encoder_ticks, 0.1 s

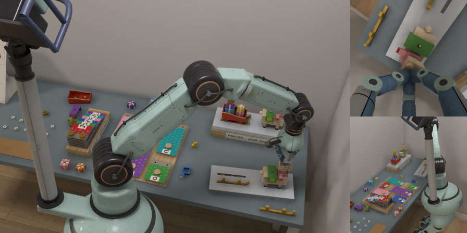R joints 64 41 77 8 59 -73, 254 -535 178, 0 0 -100, 100 10 0, 0, tips 0 -7 146, 6 4 146, -6 4 147. Torso joints 272. Base. Camera -800 -402 1354, 69 18 -70, 25 -97 -1
2771,2513,2921,2141,2719,1215,0,0,-7,146,6,4,146,-6,4,147,272,0,0,2048

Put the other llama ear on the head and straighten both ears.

2770,2517,2925,2141,2713,1215,0,0,1,142,-4,-2,140,5,-2,140,272,0,0,2048
